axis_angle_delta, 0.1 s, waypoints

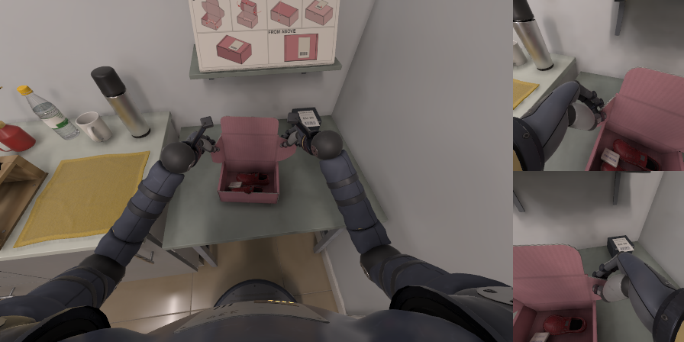R 592 -121 187, 28 53 -80, 90 -43 3, 0, tips 12 39 124, 26 52 126, 6 56 126, -10 43 56, -22 42 51. L 578 115 187, 36 -50 -79, -82 -58 -1, 0, tips 17 -40 124, 24 -56 126, 5 -51 124, -10 -43 56, -22 -42 51. Base. Head -3 54. Camera 123 -4 671, 59 -3 -81, -5 -100 0

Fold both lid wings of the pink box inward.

right position: -0.5 0.5 -0.4; rotation: -0.64 -0.15 0.75 2.3; thumb: 0.2 -0.1 0.0; index: 0.0 -0.1 -0.1; middle: 0.0 0.0 -0.1; ring: 0.0 0.0 0.0; little: 0.0 0.0 0.0
left position: -0.6 -0.8 -0.3; rotation: 0.62 -0.02 -0.79 2.6; thumb: -0.3 0.1 -0.1; index: -0.1 0.1 -0.1; middle: 0.0 -0.5 0.1; ring: 0.0 0.1 0.0; little: 0.1 0.0 0.0
base: 0.0 0.0 0.0
head: -1.1 0.5
